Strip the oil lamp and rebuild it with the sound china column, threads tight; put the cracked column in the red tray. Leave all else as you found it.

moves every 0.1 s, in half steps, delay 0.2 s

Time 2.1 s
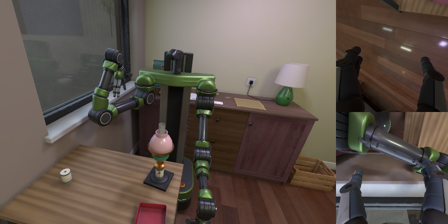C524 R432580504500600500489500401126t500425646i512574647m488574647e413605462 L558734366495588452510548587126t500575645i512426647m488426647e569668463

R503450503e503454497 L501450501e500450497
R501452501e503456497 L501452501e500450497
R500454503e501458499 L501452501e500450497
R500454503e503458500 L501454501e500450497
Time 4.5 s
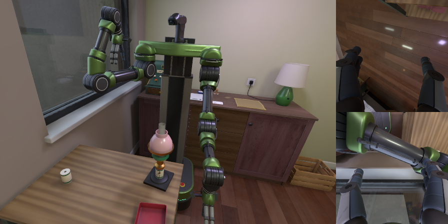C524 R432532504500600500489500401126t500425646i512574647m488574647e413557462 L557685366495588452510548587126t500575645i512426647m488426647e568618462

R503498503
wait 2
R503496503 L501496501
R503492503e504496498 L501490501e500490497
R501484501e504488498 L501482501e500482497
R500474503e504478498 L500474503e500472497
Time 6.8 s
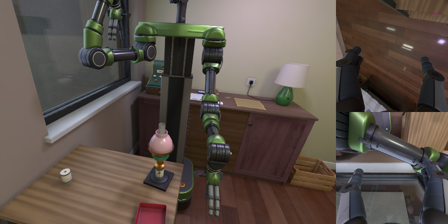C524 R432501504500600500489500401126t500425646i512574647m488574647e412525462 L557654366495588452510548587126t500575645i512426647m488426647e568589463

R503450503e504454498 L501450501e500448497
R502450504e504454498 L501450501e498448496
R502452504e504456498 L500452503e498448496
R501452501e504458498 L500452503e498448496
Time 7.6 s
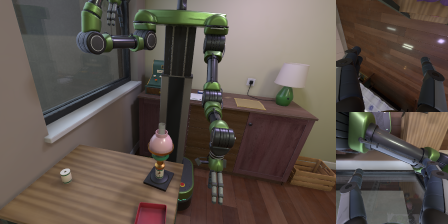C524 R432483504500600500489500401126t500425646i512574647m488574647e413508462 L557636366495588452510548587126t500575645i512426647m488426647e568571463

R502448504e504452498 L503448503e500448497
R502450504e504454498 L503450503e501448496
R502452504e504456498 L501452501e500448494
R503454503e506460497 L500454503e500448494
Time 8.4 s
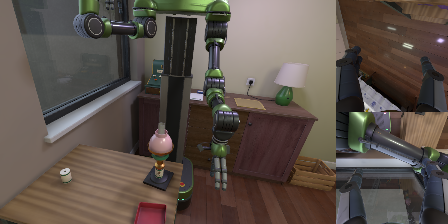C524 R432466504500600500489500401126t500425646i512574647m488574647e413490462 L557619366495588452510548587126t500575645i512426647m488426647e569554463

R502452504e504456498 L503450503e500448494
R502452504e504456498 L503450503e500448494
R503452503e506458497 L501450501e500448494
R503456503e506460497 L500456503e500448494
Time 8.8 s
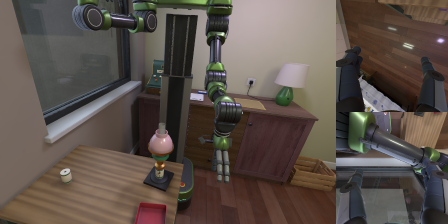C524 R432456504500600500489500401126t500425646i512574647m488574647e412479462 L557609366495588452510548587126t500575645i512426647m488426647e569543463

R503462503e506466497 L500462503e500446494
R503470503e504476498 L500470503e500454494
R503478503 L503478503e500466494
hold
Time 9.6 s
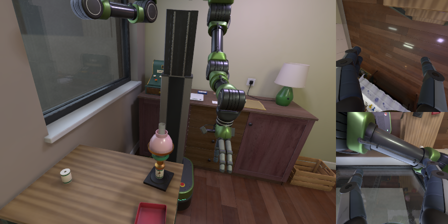C524 R432447504500600500489500401126t500425646i512574647m488574647e413471462 L557600366495588452510548587126t500575645i512426647m488426647e569533463

R472516486527496509500t500512500i500488500m500488500 L495504536494492519500t500488500i500512500m500512500
R453530468549490517500i500489500m500489500 L488514570488484537500t500490500i500509500m500509500
R441540452564484525500t500511499i500490499m500490499 L482522597480476555500t500489503i500508502m500508502
R436548437570474533500t500503500i500498500m500498500 L478528623476470568500t500499500i500502500m500502500
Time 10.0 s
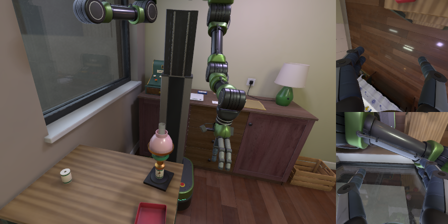C524 R428449502497599511490511401114t500433646i512565647m488565647e415476461 L556601369490586450504550586115t500567646i512435647m488435647e570536466

R438548428568468538500t500519502i500486502m500486502 L475528634475468575500t500488501i500510501m500510501
R445548421563460541500t500503500i500499500m500499500 L473526640474466576500t500472500i500522501m500522501
R450548412559454542500t500518501i500486501m500486501 L471526642473466578500t500502499i500498499m500498499
R458550400553448543500t500495499i500502499m500502499 L470526637473466578500
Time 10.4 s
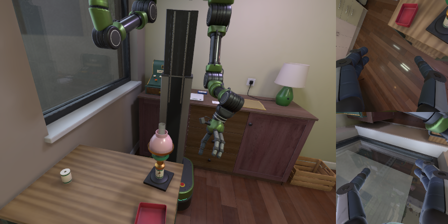C524 R415458489469580552500555416088t500448647i512554648m488554648e437508461 L551606393466566433461555574089t500552648i512446648m488446648e576556505

R466550391549444542500t500495499i500502499m500502499 L471528633474466576500
R477552382544442540500 L473526622477468571500t500508498
R487552377540440539500 L476526613478470563500
R501552377534438537500 L478524602480474558500
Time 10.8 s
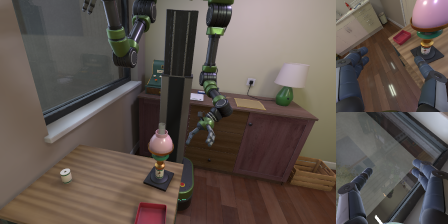C524 R407467470433548556506579440092t500445646i512554647m488554647e454528471 L545610417458536417425538554105t500562646i512439647m488439647e575558536

R510552379530436533500 L480524593483476552500
R521552381525438529500 L483520584484478548500
R530552384522438526500 L484516577484480542500
R538552386521440522500 L487514561488484535500
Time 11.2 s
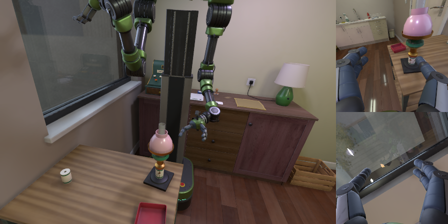C524 R408476446408521532507592460095t500444646i512555647m488555647e463540484 L541614434464512408409515538107t500563645i512439647m488439647e575555550

R546554390519440520500 L492510544490488526500
R553554394518440519500 L496504526
R560554398516440518500
R566552403516442515500
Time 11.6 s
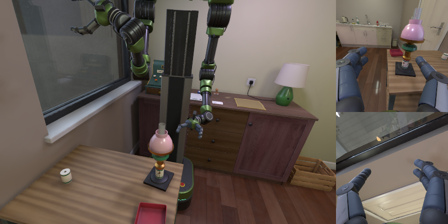C524 R415486424400506497506597475095t500444646i512555647m488555647e468547494 L539616443470501404404500530107t500563645i512439647m488439647e578555552

R573552407515444513500
R578552411515444513500
R584552417515444511500
R588552424515444511500
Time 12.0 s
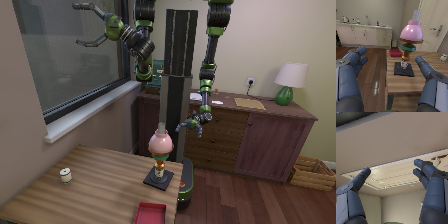C524 R429495405407499462504599487095t500444646i512555647m488555647e471550502 L539616443471500404404500529107t500563645i512439647m488439647e578555552

R587548431515448508500
R562534456509464505500
R530514482504482501500
hold
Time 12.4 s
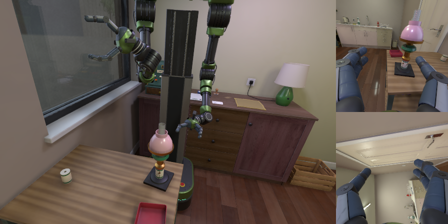C524 R444504392423499436501600496095t500444646i512555647m488555647e472552507 L539616443470500404404500530107t500563645i512439647m488439647e578555552

hold
hold
hold
L500500503
R497494506 L499498504
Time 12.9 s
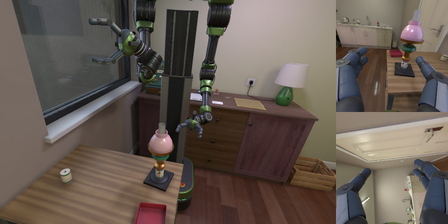C524 R445505391425499434501600497095t500444646i512555647m488555647e472553507 L539616443470500404404500530107t500563645i512439647m488439647e578555552

hold
L500498503
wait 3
R536518478504482504500
R573540455510462507500
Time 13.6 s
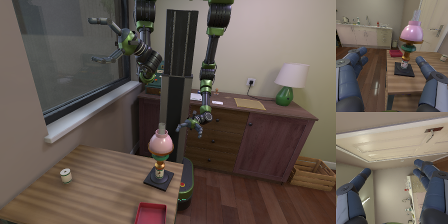C524 R445504392425499434501600497095t500444646i512555647m488555647e472553508 L539616443470500404404500530107t500563645i512439647m488439647e578555552

R602554444515450508500
R609552448516448506500
R613550456517448508500
R614552463519448506500
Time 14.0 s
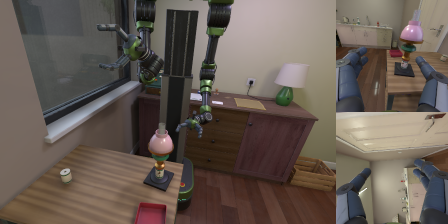C524 R458511383441501419498600503095t500444646i512555647m488555647e473554510 L539616443470500404404500530107t500563645i512439647m488439647e578555552

R616554467520448508500
R616552473522448506500
R618552480523450507500
R618552489524450509500
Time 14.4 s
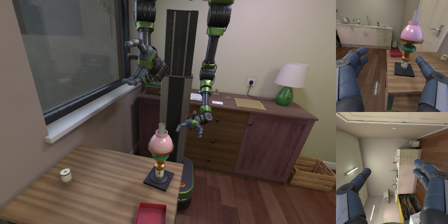C524 R477520376466509406492599512095t500444646i512555647m488555647e473554512 L539616443470500404404500530107t500563645i512439647m488439647e578555552

R619554494526450510500
R618556501527448511500
R611556509529452513500
R603554515529454513500
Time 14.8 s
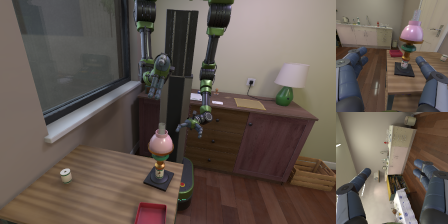C524 R502532373499524403479595524095t500444646i512555647m488555647e475554512 L539616443470500404404500530107t500563645i512439647m488439647e578555552

R600556523532454515500
R601562532536450519500
R597570545542448525500
R588574555547448529500
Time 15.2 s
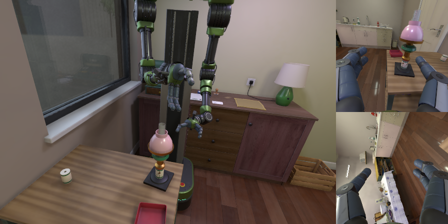C524 R520542375520540411465588532095t500444646i512555647m488555647e476553511 L539616443470500404404500530107t500563645i512439647m488439647e578555552

R568574565551450533500
R549572571554454538500
R524566578554458541500
R503558583556462545500
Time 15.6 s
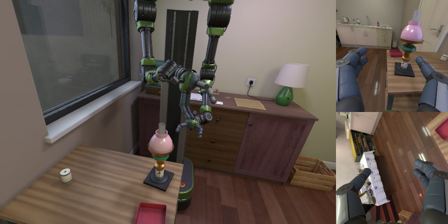C524 R537556384536567435439569539095t500444646i512555647m488555647e478552506 L539616443470500404404500530107t500563645i512439647m488439647e578555552

R480546587556466548500
R462532587555470550500
R453518579550476546500
R452506565540482539500
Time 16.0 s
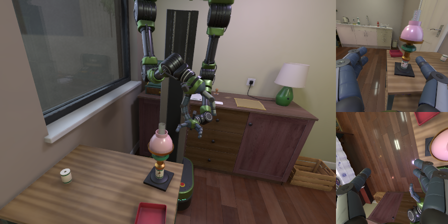C524 R538569402522594475413530538095t500443646i512556647m488556647e482548498 L539616443470500404404500530107t500563645i512439647m488439647e578555552

R465498541527490527500
R480498522
hold
hold
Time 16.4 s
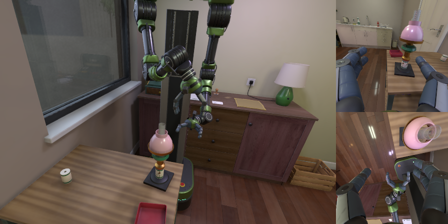C524 R530571412501600499406502533095t500443646i512556647m488556647e483545494 L539616443470500404404500530107t500563645i512439647m488439647e578555552

hold
hold
hold
R500500500
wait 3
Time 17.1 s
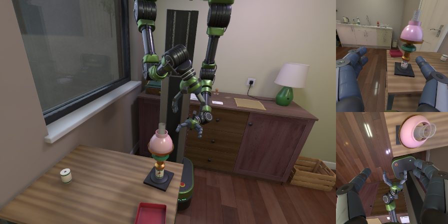C524 R530571413500600500406501533095t500443646i512556647m488556647e483545494 L539616443470500404404500530107t500563645i512439647m488439647e578555552

B501498500
B506489497
B514476494
B521464492
R483502495501500499500 B523459491
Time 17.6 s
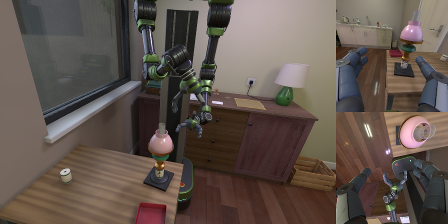C524 R527570412500600499406500533095t500443646i512556647m488556647e478545492 L536616442470500405405500530107t500563645i512439647m488439647e573555549

R486502495 B521462491
B515473494
hold
hold
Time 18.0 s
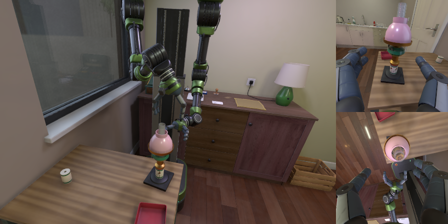C524 R502571403501600500407501536095t500443646i512556647m488556647e460545486 L513616433467501405405501533107t500563645i512439647m488439647e557555541

hold
hold
hold
hold
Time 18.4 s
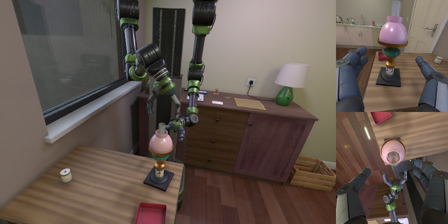C524 R504570404500600500407500536095t500443646i512556647m488556647e460545487 L514616434467500405405500533107t500563645i512439647m488439647e556555542

hold
hold
hold
hold
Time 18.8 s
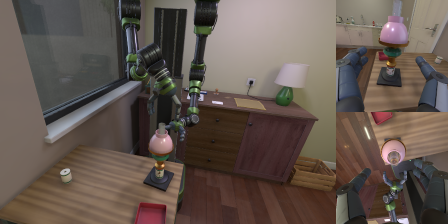C524 R503571403501600500407500536095t500443646i512556647m488556647e460545486 L513616433467500406406500533107t500563645i512439647m488439647e557555541

hold
hold
hold
R494496500 L496496502
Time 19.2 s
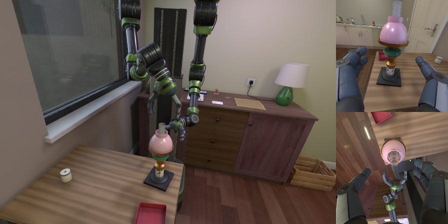C524 R504570404500600500407500536095t500443646i512556647m488556647e460545486 L514616434467500405405500533107t500563645i512439647m488439647e557555542

R497492503e500492500 L497492503e500494500
R499490504
L500494503
hold
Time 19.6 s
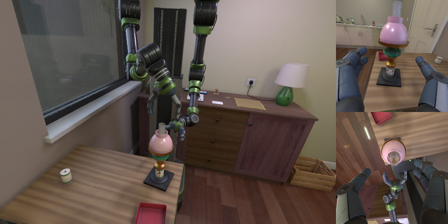C524 R503570403500600500407500536095t500443646i512556647m488556647e460544486 L513615434467500405405500533107t500563645i512439647m488439647e557554542

hold
hold
R499518501t500504500i500496500m500496500
R499536501
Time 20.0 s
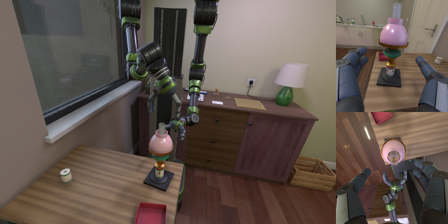C524 R503570404500600500407500536095t500443646i512556647m488556647e460544486 L514615434467500405405500533107t500563645i512439647m488439647e557554542

R499550504t500504500i500495500m500495500
R499554504t500504500i500495500m500495500
R497556503t500504500i500495500m500495500
R497558503t500504500i500495500m500495500
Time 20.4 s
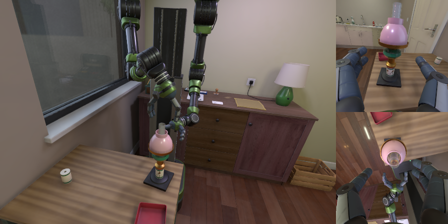C524 R503576404500600500407500536087t500447646i512551647m488551647e459545488 L514615434467500405405500533107t500563645i512439647m488439647e557554542

R497558503t500504500i500495500m500495500
R497556503t500505500i500495500m500495500
R499550501i500495500m500495500
R499544501t500505500i500495500m500495500
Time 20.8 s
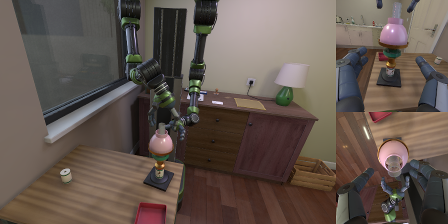C524 R503587404500600500407500536076t500452646i512546647m488546647e458547491 L514615434467500405405500533107t500563645i512439647m488439647e557554542

R499528501t500505500i500495500m500495500
Rt500505500i500495500m500495500
Rt500505500i500495500m500495500
Rt500505500i500495500m500495500
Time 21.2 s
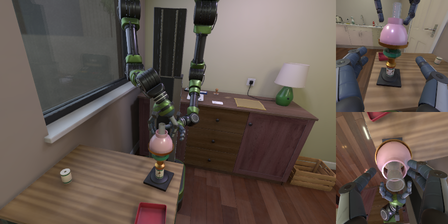C524 R503594404500600500407500536067t500457646i512541647m488541647e458547491 L514615434467500405405500533107t500563645i512439647m488439647e557554542

Rt500505500i500495500m500495500
Rt500505500i500495500m500495500
Rt500505500i500495500m500495500
Rt500505500i500495500m500495500
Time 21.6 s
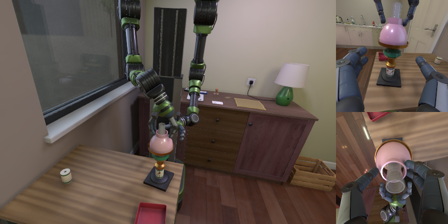C524 R503594403500600500407500536054t500463646i512535647m488535647e458547491 L514615434467500405405500533107t500563645i512439647m488439647e557554542

Rt500505500i500495500m500499500
Rt500502499i500498499m500498499
Rt500506499i500496499m500495499
Rt500510497i500492498m500491498
Rt500511497i500491498m500491498
R500494503t500511497m500490498 L499502501t500499500i500501500m500501500
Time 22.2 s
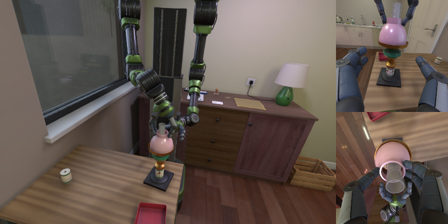C524 R503594404500600500407500536047t500467645i512531647m488532647e458547491 L514615434467500405405500533107t500563645i512439647m488439647e557554542

R500472503t500510498i500491498 L494520492
R500442503 L486538477
R499410501 L478546453
R499388501 L473542435
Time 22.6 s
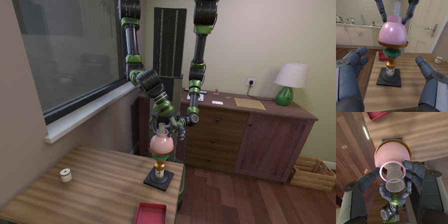C524 R503592404500600500407500536046t500468645i512531646m488532646e458547491 L513617433467500405405500533106t500562645i512439647m488439647e557555537

R497374500 L468526419
R496372502 L468512417
R481378509501504501500 L469502421
R463390517500510500500 L474498430
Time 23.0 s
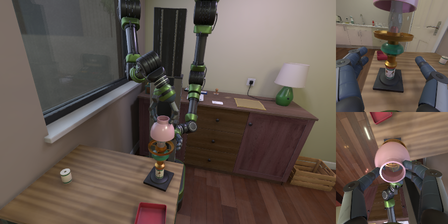C524 R503575403500600500407501536046t500468645i512531646m488532646e459545488 L509623422467500405405500533106t500562645i512439647m488439647e555557523

R429426530500516500500 L477498442
R403464539500522500500 L481498453
R385498544501526501500 L487498472
R382518544501528501500
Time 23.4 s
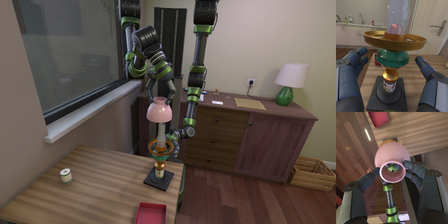C524 R495554407500600499409501542046t500468645i512531646m488532646e456545486 L504624407467500405405500533106t500562645i512439647m488439647e551557507

R389542542501526501500
R399560540501524501500
R408578536500522500500 L501498501
R417588532500520500500
